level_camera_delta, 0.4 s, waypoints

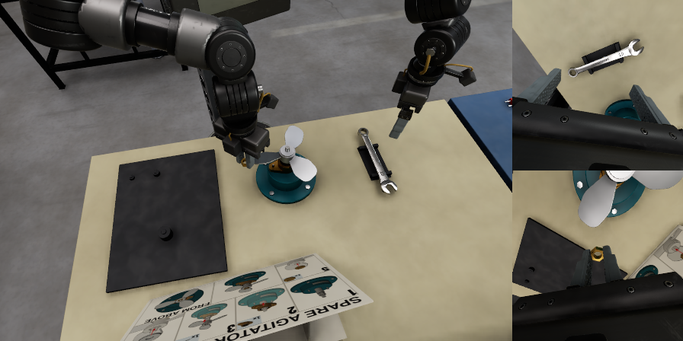R -55 562 380, 0 100 0, 83 0 -56, 18. L 330 555 493, 0 100 0, -44 0 -90, 110. Camera 732, -4 85 53, 100 5 0

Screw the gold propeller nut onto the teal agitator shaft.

R588499547500474500496 L500499500
